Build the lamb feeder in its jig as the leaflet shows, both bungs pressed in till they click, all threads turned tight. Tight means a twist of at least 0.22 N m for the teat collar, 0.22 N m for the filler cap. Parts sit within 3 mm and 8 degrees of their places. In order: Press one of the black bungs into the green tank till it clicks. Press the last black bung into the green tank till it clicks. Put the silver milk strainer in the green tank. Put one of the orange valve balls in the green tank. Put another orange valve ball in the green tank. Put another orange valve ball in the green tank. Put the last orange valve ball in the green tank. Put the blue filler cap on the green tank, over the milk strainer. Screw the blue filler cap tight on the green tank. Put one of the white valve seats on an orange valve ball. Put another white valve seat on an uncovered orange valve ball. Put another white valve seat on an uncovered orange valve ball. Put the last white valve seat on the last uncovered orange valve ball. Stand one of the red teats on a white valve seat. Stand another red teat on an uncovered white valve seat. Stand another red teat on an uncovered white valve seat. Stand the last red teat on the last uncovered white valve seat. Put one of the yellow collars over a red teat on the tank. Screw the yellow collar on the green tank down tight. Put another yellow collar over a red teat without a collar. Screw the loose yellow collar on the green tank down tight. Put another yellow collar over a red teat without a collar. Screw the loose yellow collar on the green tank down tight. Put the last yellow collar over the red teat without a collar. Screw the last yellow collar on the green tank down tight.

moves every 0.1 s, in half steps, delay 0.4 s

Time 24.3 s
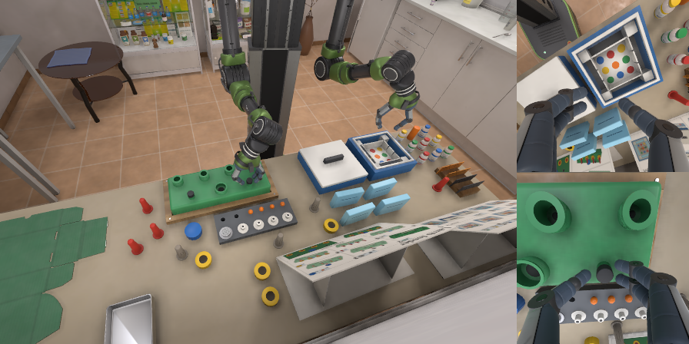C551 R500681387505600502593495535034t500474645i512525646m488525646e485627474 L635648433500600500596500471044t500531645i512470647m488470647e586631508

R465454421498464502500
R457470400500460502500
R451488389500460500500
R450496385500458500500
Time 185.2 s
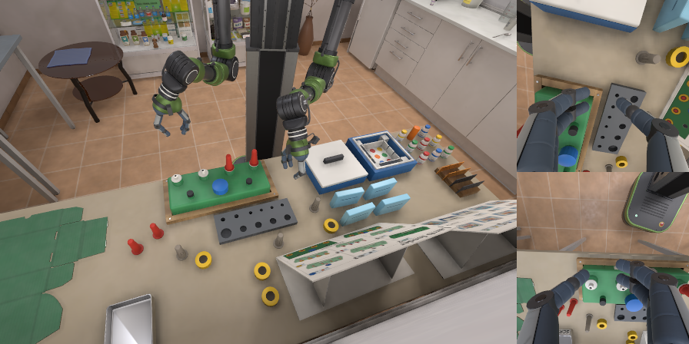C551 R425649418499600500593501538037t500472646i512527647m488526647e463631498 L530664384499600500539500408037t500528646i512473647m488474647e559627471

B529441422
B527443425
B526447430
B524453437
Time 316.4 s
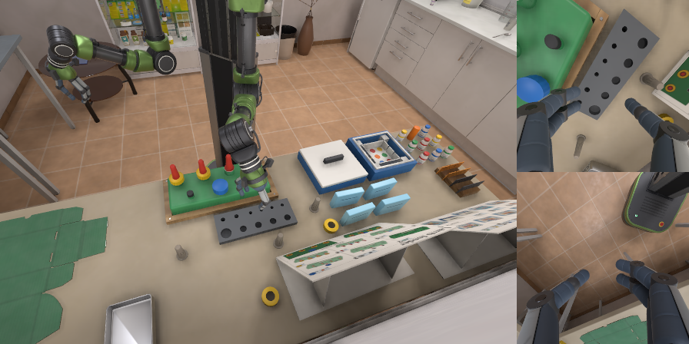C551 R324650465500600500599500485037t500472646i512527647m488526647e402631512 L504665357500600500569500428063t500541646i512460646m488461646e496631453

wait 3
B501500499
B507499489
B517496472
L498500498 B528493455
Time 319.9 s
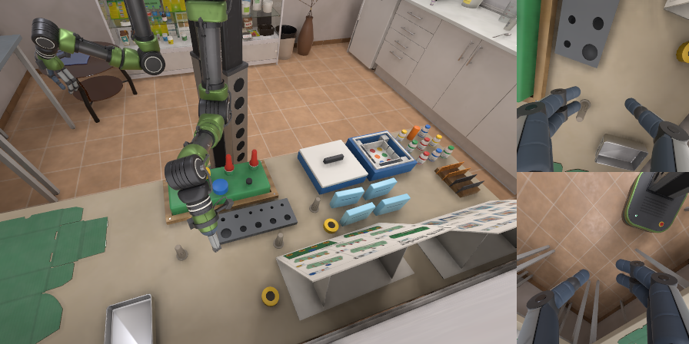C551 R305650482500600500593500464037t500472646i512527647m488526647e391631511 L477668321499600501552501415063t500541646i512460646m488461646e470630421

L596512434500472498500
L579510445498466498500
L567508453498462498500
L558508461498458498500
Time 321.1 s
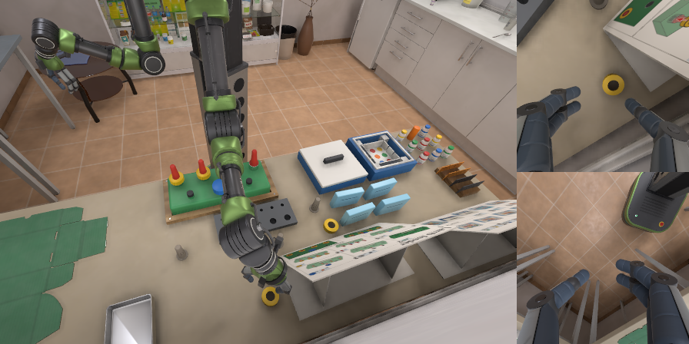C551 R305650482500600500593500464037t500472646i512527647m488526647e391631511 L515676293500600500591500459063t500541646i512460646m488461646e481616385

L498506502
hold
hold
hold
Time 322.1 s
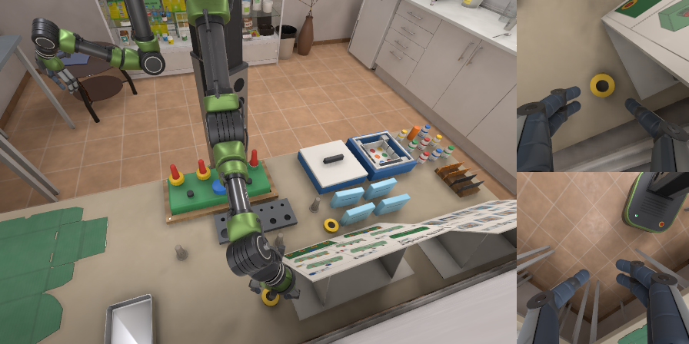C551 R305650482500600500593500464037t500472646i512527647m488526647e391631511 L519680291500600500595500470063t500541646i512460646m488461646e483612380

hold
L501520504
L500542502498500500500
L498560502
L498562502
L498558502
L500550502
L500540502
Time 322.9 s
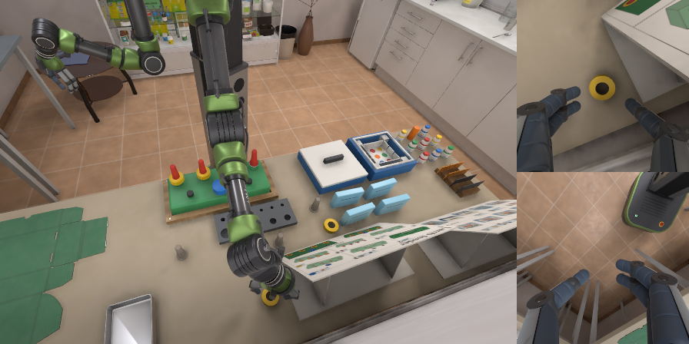C551 R305650482500600500593500464037t500472646i512527647m488526647e391631511 L519686291500600500595500470063t500541646i512460646m488461646e483611379

L500528502
L499516504
hold
hold
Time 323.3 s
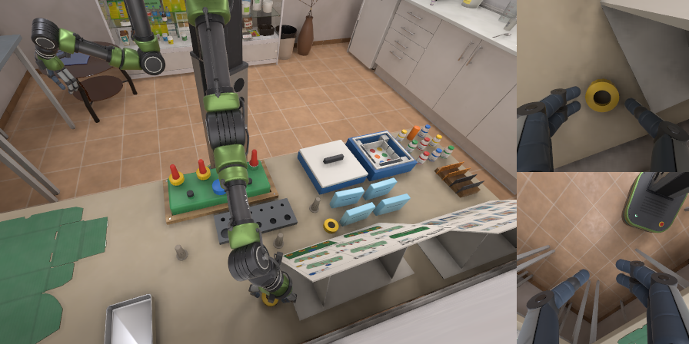C551 R305650482500600500593500464037t500472646i512527647m488526647e391631511 L519695291500600500595500470063t500541646i512460646m488461646e484608375

Lt500496500i500504500m500504500
L500498502t500495500i500505500m500505500
L500500502t500495500i500505500
Lt500495500i500505500m500505500
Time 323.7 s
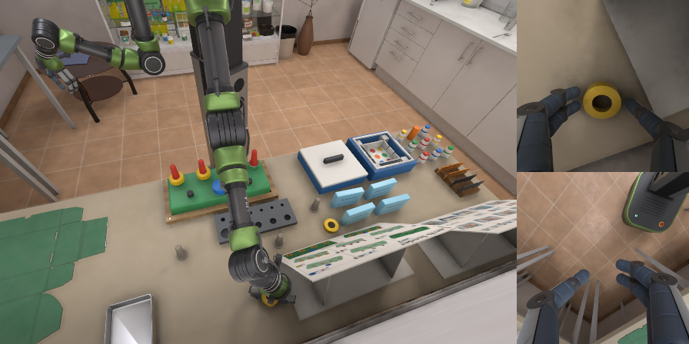C551 R305650482500600500593500464037t500472646i512527647m488526647e391631511 L518697291500600500595500470063t500541646i512460646m488461646e484607374

Lt500495500i500505500m500505500
Lt500495500i500505500m500505500
Lt500495500i500505500m500505500
Lt500499500i500501500m500500501
Lt500494498i500504499m500504499
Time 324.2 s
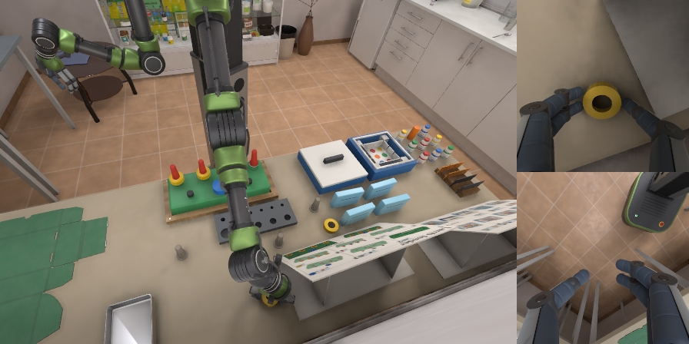C551 R305650482500600500593500464037t500472646i512527647m488526647e391631511 L519698291500600500595500470051t500534646i512466646m488466646e485607374

Lt500488496i500508498m500509498
Lt500484495i500512497m500512497
Lt500485496
Li500513497m500513497
hold
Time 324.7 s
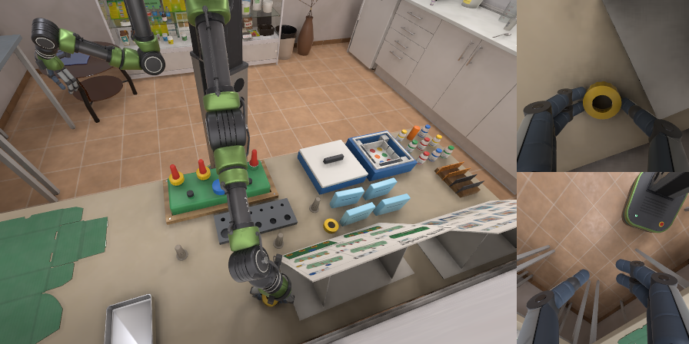C551 R305650482500600500593500464037t500472646i512527647m488526647e391631511 L519698291500600500595500470045t500531645i512469647m488469647e485607374

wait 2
L497480505500502500500
L491464508
L470452516500506500500
L448448528500508500500
L424448540500512500500
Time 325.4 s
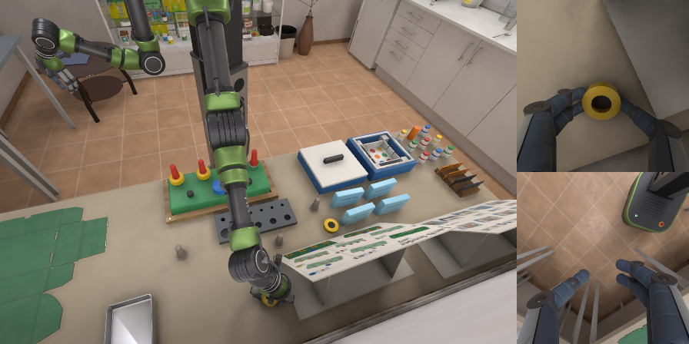C551 R305650482500600500593500464037t500472646i512527647m488526647e391631511 L518697291500600500595500470044t500530645i512469646m488469646e484607374

L405450550500514500500
L392452556500516500500
L386454557500516500500
L385454558500516500500
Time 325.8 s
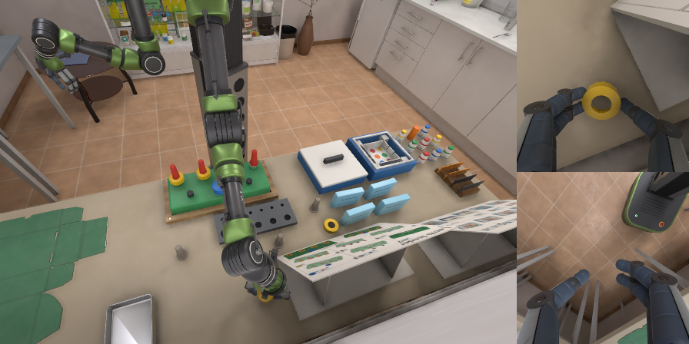C551 R305650482500600500593500464037t500472646i512527647m488526647e391631511 L512690294500600499594500466043t500530645i512469646m488469646e480615384

L385454558502516502500
L385456560502518502500
L385456560502518502500
L385456558500518500500
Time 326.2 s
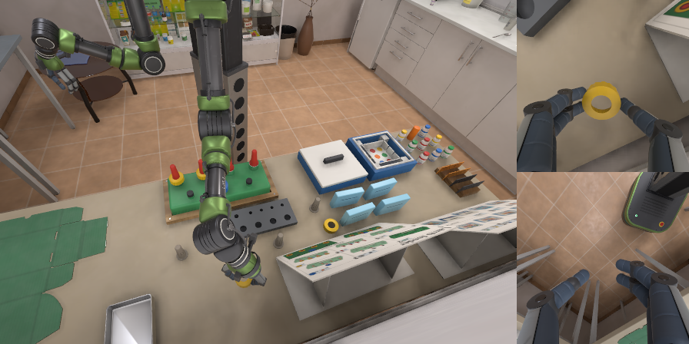C551 R305650482500600500593500464037t500472646i512527647m488526647e391631511 L494682303500600499591499458043t500530645i512469646m488469646e473623397

L385456558500516500500
L385456558500516502500
L385458558500516502500
L385464558502516502500
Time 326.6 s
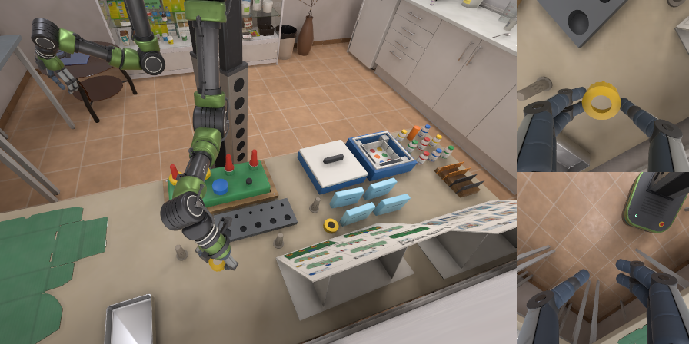C551 R305650482500600500593500464037t500472646i512527647m488526647e391631511 L475675312500600499586499449043t500530645i512469646m488469646e468627407

L388468555502516500500
L398476551502514502500
L409484545500512502500
L428490538500510502500
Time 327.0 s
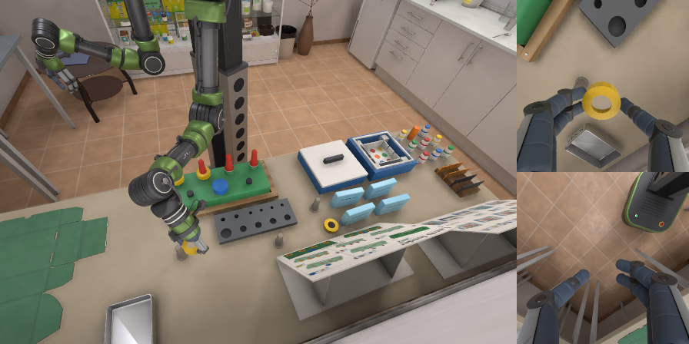C551 R305650482500600500593500464037t500472646i512527647m488526647e391631511 L455668321500600499581499441043t500530645i512469646m488469646e465628414

L444494529500508500500
L465496519
hold
L495498505500502502500
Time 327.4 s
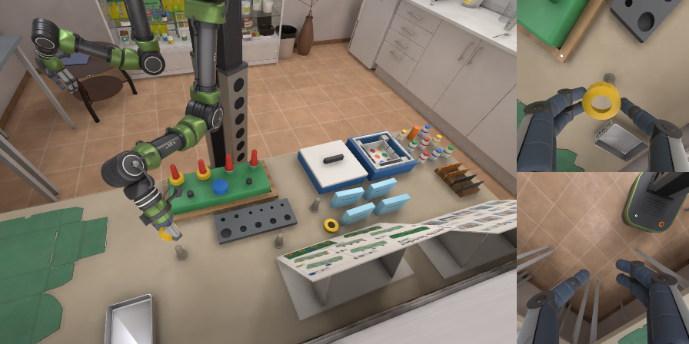C551 R305650482500600500593500464037t500472646i512527647m488526647e391631511 L440665329500600499576499436043t500530645i512469646m488469646e462629417

hold
hold
L502500502
B498501501
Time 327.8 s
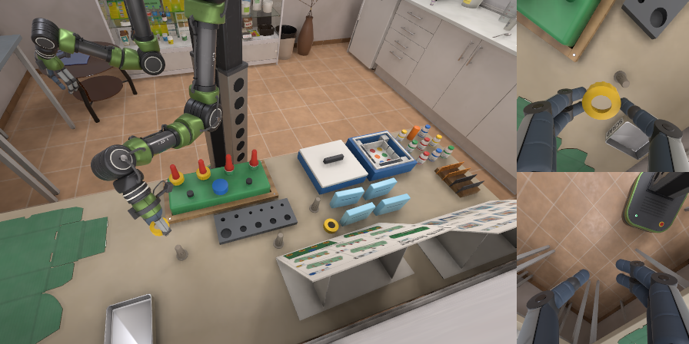C551 R305650482500600500593500464037t500472646i512527647m488526647e391631511 L435665331500600499575499434043t500530645i512469646m488469646e461629417

B493504502
B485508504
B476512507
B468516510
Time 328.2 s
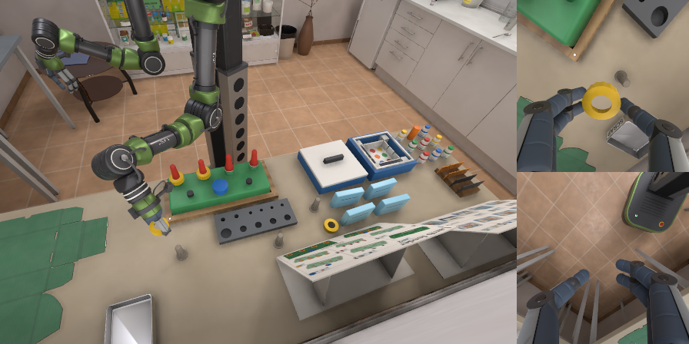C551 R305650482500600500593500464037t500472646i512527647m488526647e392631511 L435665331500600500575500433043t500530645i512469646m488469646e462629418

B461520512
B454524514
B449526516
B444528517
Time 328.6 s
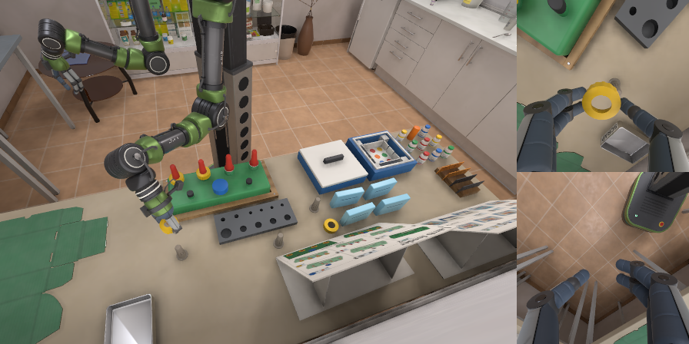C551 R314650483500600500594500465037t500472646i512527647m488526647e401631514 L447665335500600500576500435043t500530645i512469646m488469646e473629422

Lt500487497 B441530518
B438532519
B436532520
B435532520
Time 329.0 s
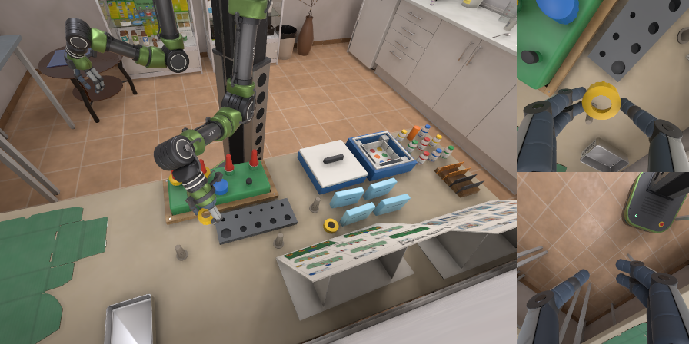C551 R338650485500600500595500470037t500472646i512527647m488526647e422631520 L477665343500600500579500438043t500530645i512469646m488469646e498629431

B436532520
B438531519
B441530518
B445528517
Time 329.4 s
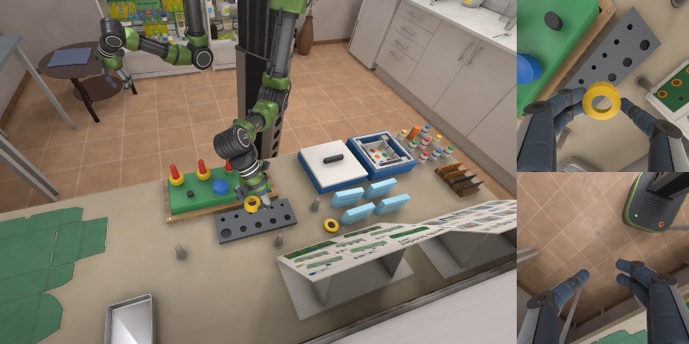C551 R366650489500600500597500475037t500472646i512527647m488526647e448631529 L513665356500600500582500443044t500530645i512469646m488470646e529629445

L498498500 B450525516
B456522514
B463519512
B470516509
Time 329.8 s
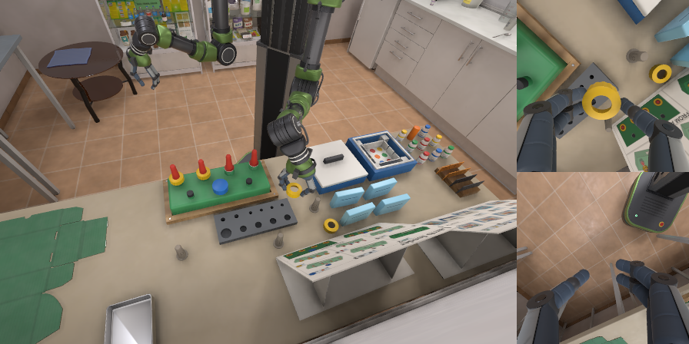C551 R392649495500600500598500480037t500472646i512527647m488526647e472631539 L547665369500600500585500447044t500530645i512469646m488470646e557629459

B478512507
B486507504
hold
hold
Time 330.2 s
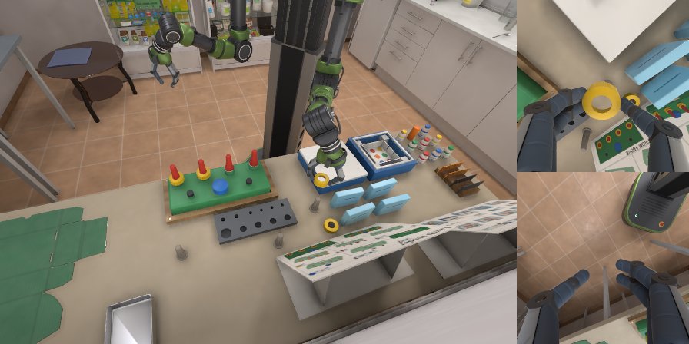C551 R410649500500600500599500484037t500472646i512527647m488526647e487631546 L568664379500600499587500451044t500530645i512469646m488470646e575629469

hold
hold
hold
hold
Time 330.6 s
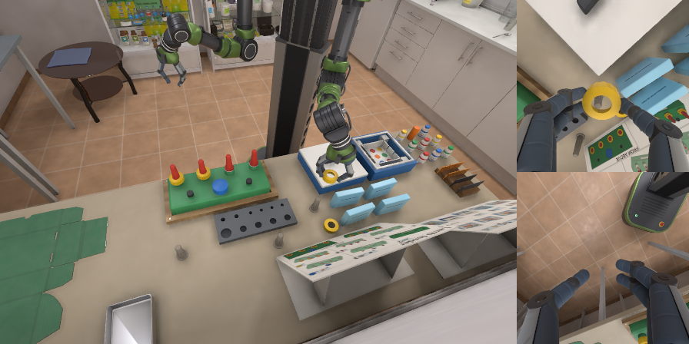C551 R413649501500600500599500485037t500472646i512527647m488526647e490631548 L572665382500600499587500451044t500530645i512469646m488470646e579629471

hold
hold
Lt500487498i500513497m500514496
hold
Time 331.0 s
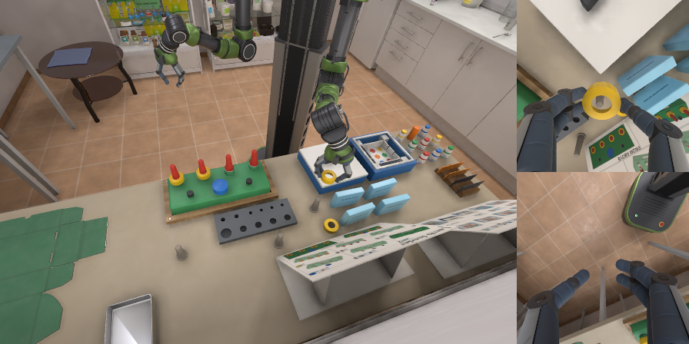C551 R412650500500600500599500485037t500472646i512527647m488526647e490631548 L572665381500600499587500451044t500530645i512469646m488470646e579629472

hold
hold
hold
L479494508500504500500
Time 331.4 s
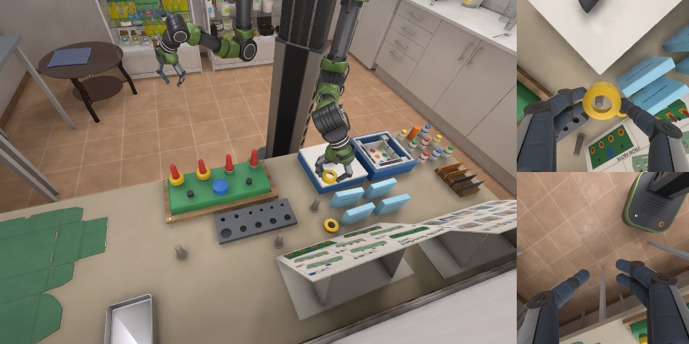C551 R413650500500600500599500485037t500472646i512527647m488526647e490631548 L572665381500600500587500451044t500531645i512470646m488471646e579629471

L452490513500508500500t500485496m500512497
L422484518500514500500
L402478522500516500500
L389476526500518500500
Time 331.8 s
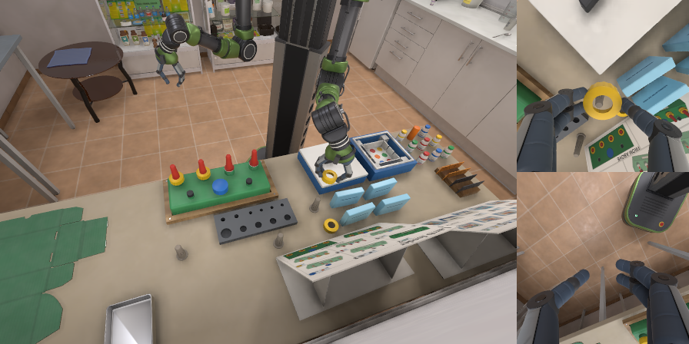C551 R413650501500600500599500485037t500472646i512527647m488526647e490631548 L571664382500600500587500451044t500531646i512470646m488471646e579629472

L379474530500520502500
L376474531500520502500
L374472531500520502500
L374472531500520500500
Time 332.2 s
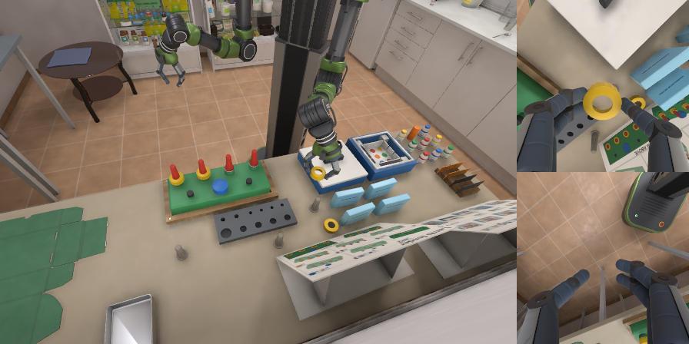C551 R413650500500600500599500485037t500472646i512527647m488526647e490631548 L557662385500600499583499444043t500531645i512470646m488471646e576628471

L374472531500520500500
L374474531500520502500
L373472529500518502500
L374472531502516502500
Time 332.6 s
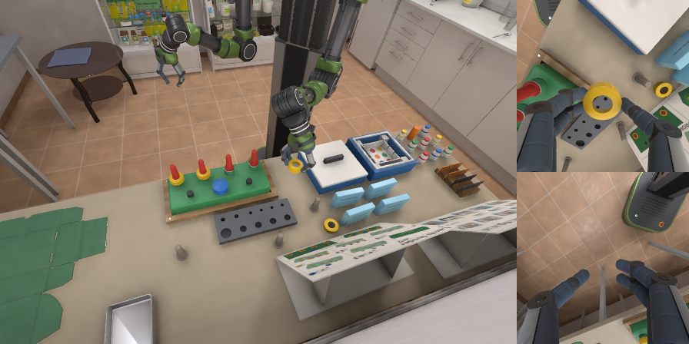C551 R413650501500600500599500485037t500472646i512527647m488526647e490631548 L536657389500600499576499435043t500531645i512470646m488471646e570627469

L373472529500516502500
L374474531500514502500
L376474531500514502500
L383478529500512502500
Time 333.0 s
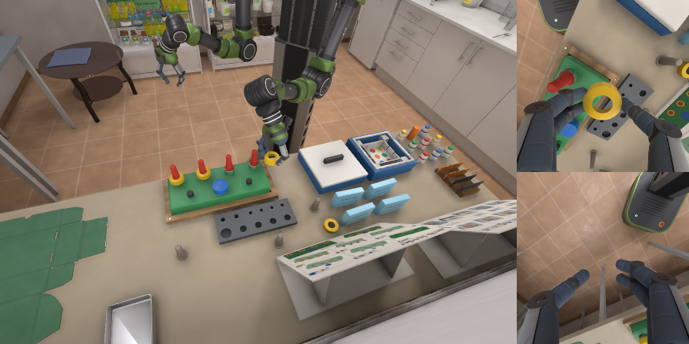C551 R412650501500600500599500485037t500472646i512527647m488526647e490631548 L515653394500600499568499427043t500531645i512470646m488471646e560624466

L393484526500510502500
L413496522500508500500
L432508519
L459520512
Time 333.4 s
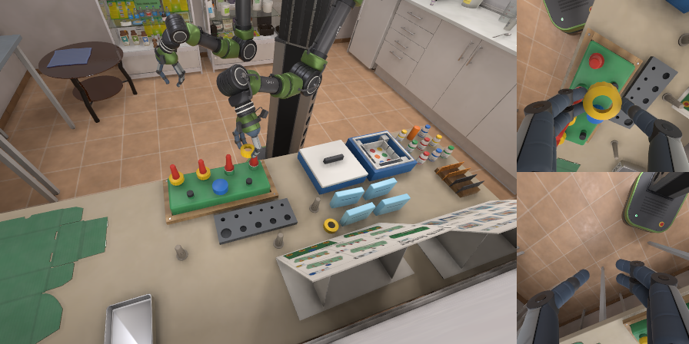C551 R412650501500600500599500485037t500472646i512527647m488526647e490631548 L494649399500600499562500422043t500531645i512470646m488471646e549619463

L483524505
L496520503
L502514502
L502508502500500502500
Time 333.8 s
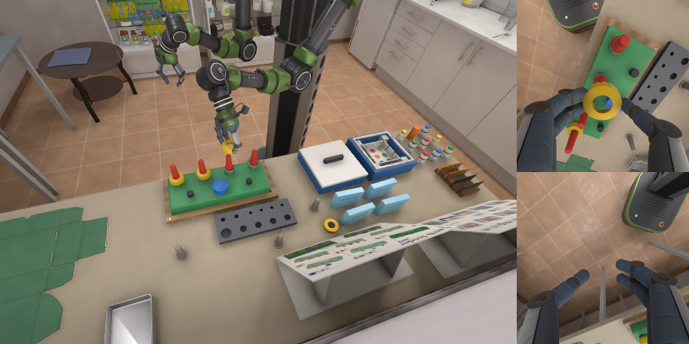C551 R412650501500600500599500485037t500472646i512527647m488526647e490631548 L481650402501600500560499420043t500531645i512470646m488471646e541615462

hold
L504500499
hold
hold
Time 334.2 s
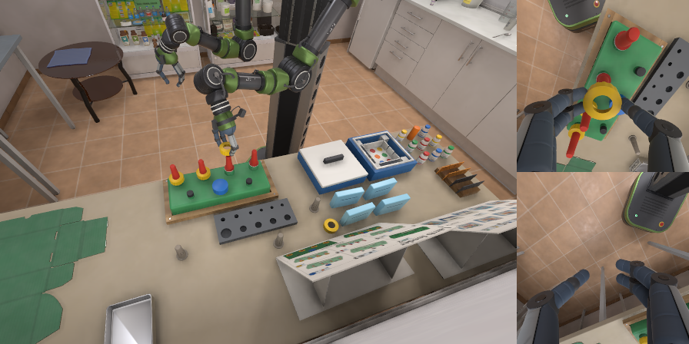C551 R412650501500600500599500485037t500472646i512527647m488526647e490631548 L480653402500600500560500420043t500531645i512470646m488471646e541615462

hold
L502498502
hold
L504498501
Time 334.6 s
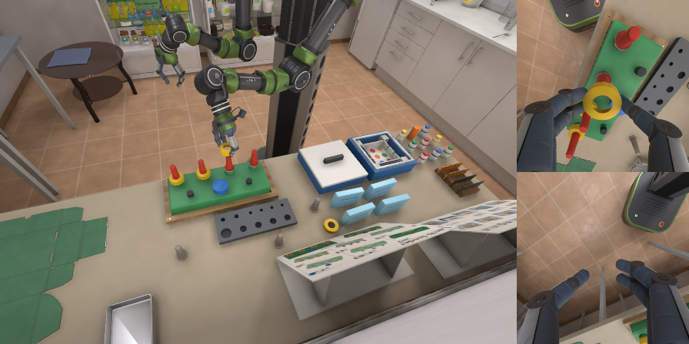C551 R412650501500600500599500485037t500472646i512527647m488526647e490631548 L480653402500600500560500420043t500531645i512470646m488471646e541615462

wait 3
L504524499
L504550499
L506572501
L506578501
L504574501
L502568502
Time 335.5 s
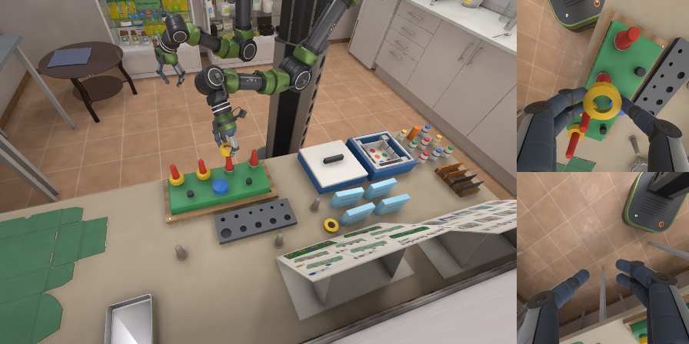C551 R412650501500600500599500485037t500472646i512527647m488526647e490631548 L480655402500600500560500420043t500531645i512470646m488471646e542616462

L502556502
L502548502
L502536502
L502526502
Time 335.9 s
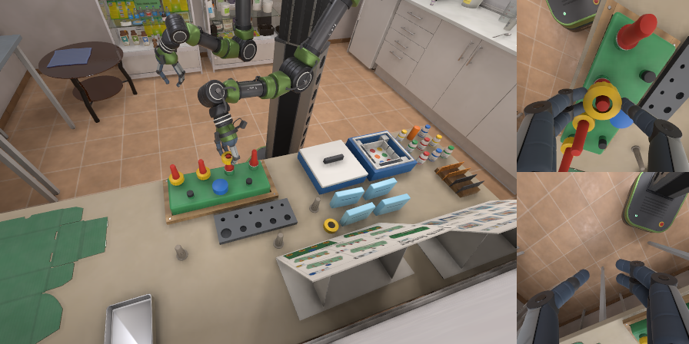C551 R412650501500600500599500485037t500472646i512527647m488526647e490631548 L481667401500600500560500420043t500531645i512470646m488471646e543616463

L502514502
hold
hold
hold
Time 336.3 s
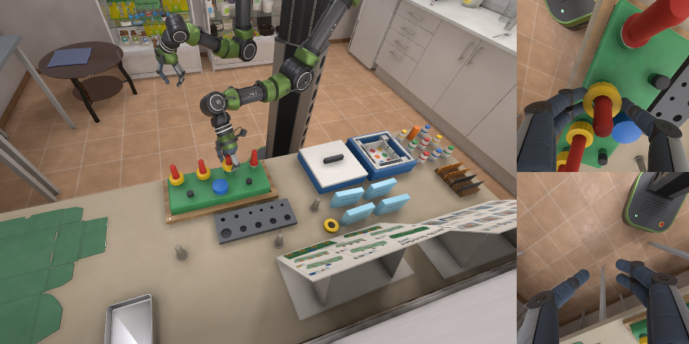C551 R412650501500600500599500485037t500472646i512527647m488526647e490631548 L481676402500600500560500420043t500531645i512470646m488471646e543617463

L504500499500538500500
L504500499500574500500
L504498499500602500500
L502498500498612500500
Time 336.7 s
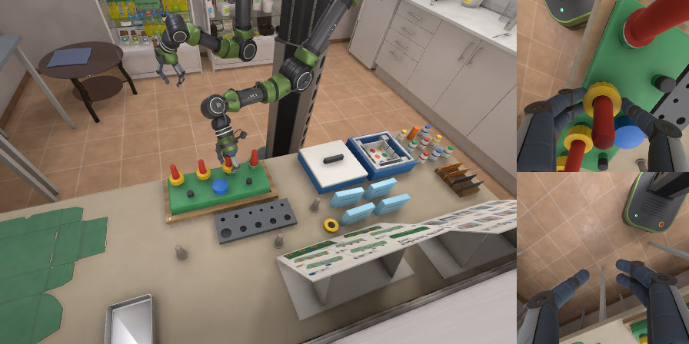C551 R412650501500600500599500485037t500472646i512527647m488526647e490631548 L481677402500600500560500420043t500531645i512470646m488471646e543617463

L502498500498614500500
L502498500498616502500
L502498500498616502500
L502498500498610502500t500489498i500509498m500508498
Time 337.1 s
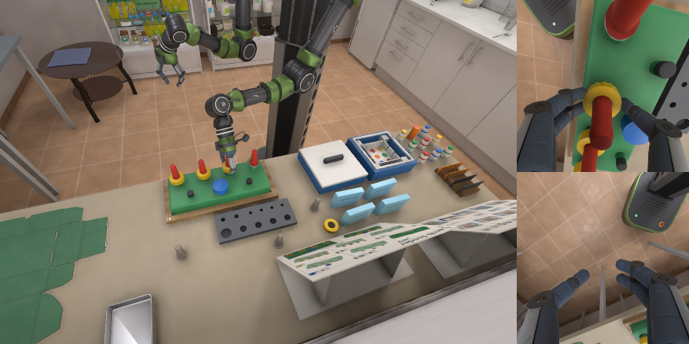C551 R412650501500600500599500485037t500472646i512527647m488526647e490631548 L481677402500600501524501403043t500531645i512470646m488471646e550621467

L502498500498582502500t500496500i500503500m500503500
L504498499498548502500t500501500i500499500m500499500
Lt500502500i500498500m500498500
L504498499500500502500t500503500i500497500m500497500
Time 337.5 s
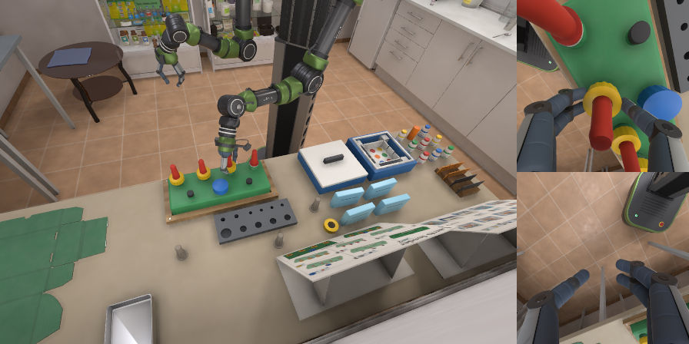C551 R412650501500600500599500485037t500472646i512527647m488526647e490631548 L481677402500600501460501408043t500531645i512470646m488471646e557624470

L502498500502458500500t500503500
L502500502502414500500m500498500
L502500502500378500500m500499500
L502498502498364500500i500499500m500499500
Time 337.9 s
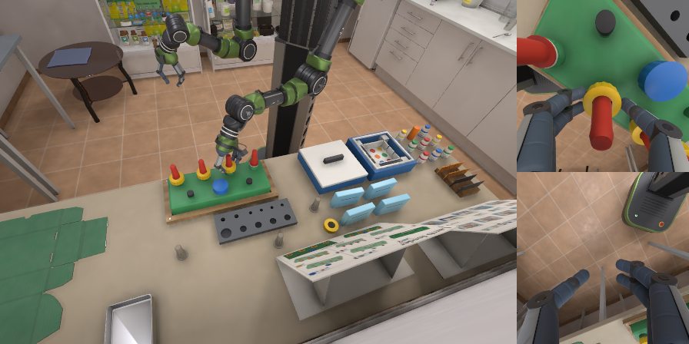C551 R412650501500600500599500485037t500472646i512527647m488526647e490631548 L481677402500600500436500423048t500533646i512468646m488468646e559625470

L502496500498360500500
L502496500498358498500i500499500
L502496500498358498500
L502496500498358498500
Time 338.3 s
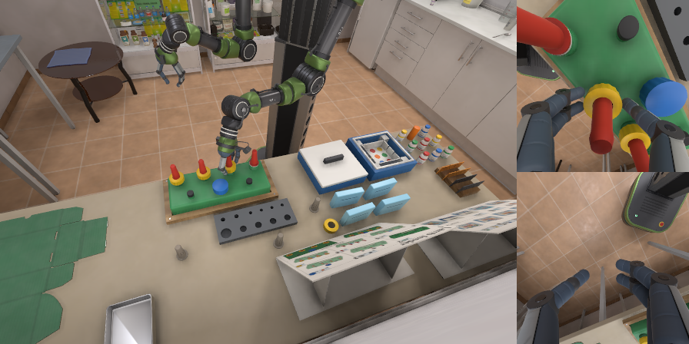C551 R412650501500600500599500485037t500472646i512527647m488526647e490631548 L481677402500600502478501403052t500535646i512466646m488466646e554623469

L502496500500358498500m500499501
L504496501502366498500t500496500i500504501m500504501
L506496501502406498500t500495500i500505500
Lt500495500i500505500m500505500
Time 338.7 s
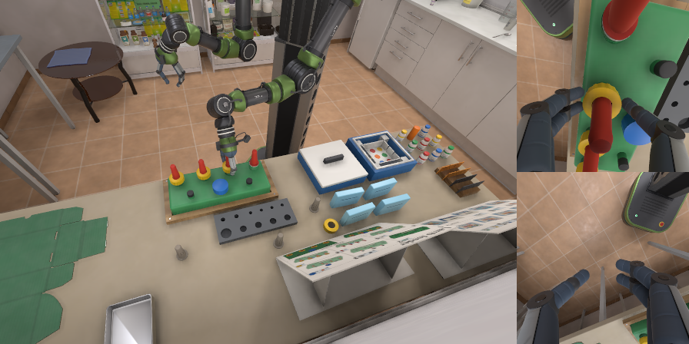C551 R412650501500600500599500485037t500472646i512527647m488526647e490631548 L481677402499600500555501416053t500535646i512466646m488466646e543617463

Lt500497499i500503499m500503499
L502498502500504500500t500491497i500508498m500508498
L502498500500544500500t500485496i500513497m500513497
L502498500500586500500t500484496i500514497m500514497
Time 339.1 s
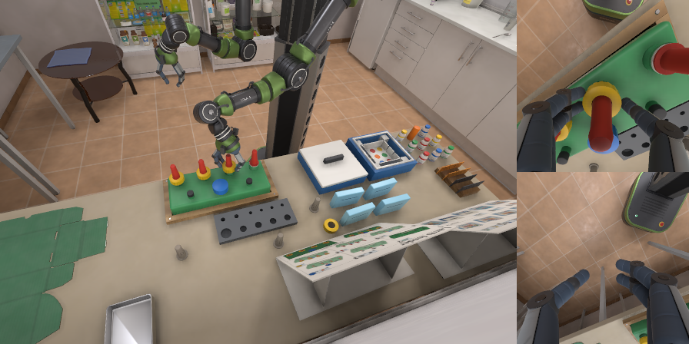C551 R412650501500600500599500485037t500472646i512527647m488526647e490631548 L481677402499600499595500469047t500532646i512468647m488468647e535609456

L502498500500620500500t500483496i500515497m500515497
L502498500500634500500
L502498500498638500500t500484496i500514497m500513497
L502498502498638500500t500485496i500513497
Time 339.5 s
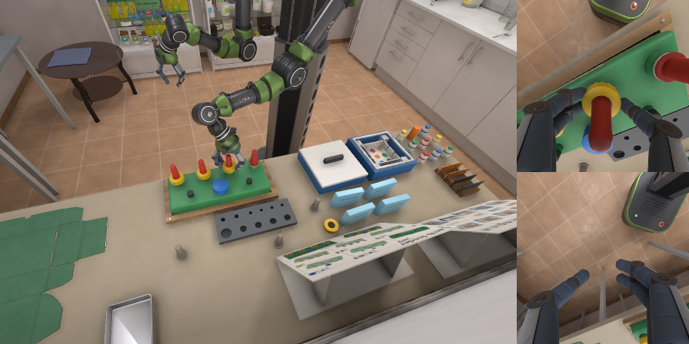C551 R412650501500600500599500485037t500472646i512527647m488526647e490631548 L481677402500600500592500461044t500530645i512469646m488469647e537611458

L502498502498638500500m500512497
L502498502498638500500t500486496i500512497
L502498502498638502500
L502498502498630502500t500489497i500509498m500509498
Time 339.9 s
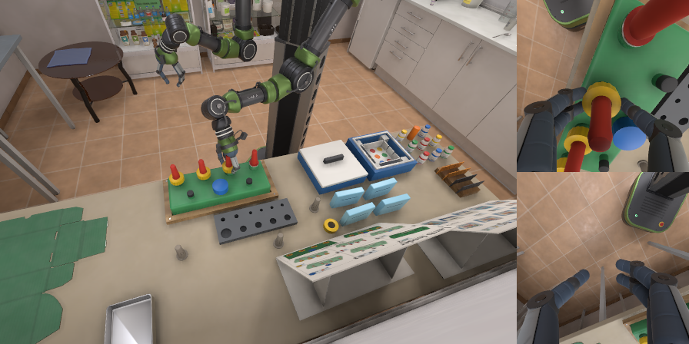C551 R412650501500600500599500485037t500472646i512527647m488526647e490631548 L481677401500600501541501409043t500530645i512470646m488470647e547620466

L502496500499596504500t500496500i500503500m500503500
L502496500499556504500t500501500i500499500m500499500
Lt500502500i500498500m500498500
L502498500500500502500t500503500i500497500m500497500
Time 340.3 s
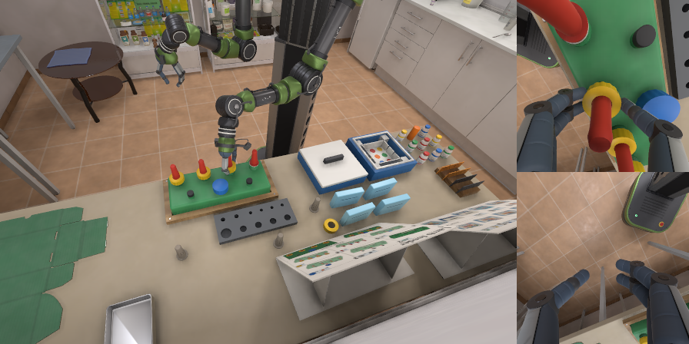C551 R412650501500600500599500485037t500472646i512527647m488526647e490631548 L481678402501600501465501406044t500530645i512470646m488470646e557624470

L502500502502458500500t500503500m500497500
L504500501502414500500i500498500
L502500502500380500500
L502498500498364500500t500501500
